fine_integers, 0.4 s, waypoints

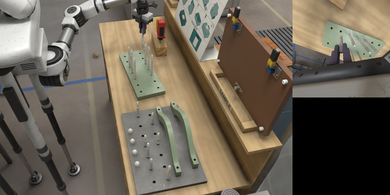R 714 349 226, 0 0 -100, 62 -78 0, 11. Camera 448 -966 1079, 15 68 -72, 98 -21 0
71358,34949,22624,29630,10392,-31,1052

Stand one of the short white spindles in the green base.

71346,35181,16442,29676,10268,-35,0
